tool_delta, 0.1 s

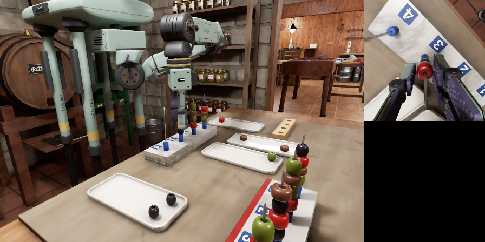R -10 187 618, 0 100 0, -16 0 99, 25. Base. Camera 291, -1 29 96, 100 3 0

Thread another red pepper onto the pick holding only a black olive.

R500500500500500500507
